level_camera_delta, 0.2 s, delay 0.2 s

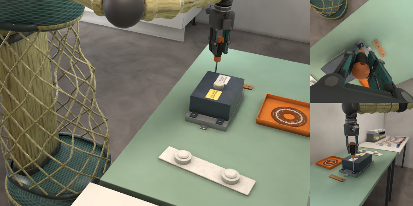R 262 694 1472, 1 100 0, 96 -1 28, 30. Camera 1701, 2 54 84, 100 -3 0

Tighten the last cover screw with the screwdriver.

R498502500501577500491
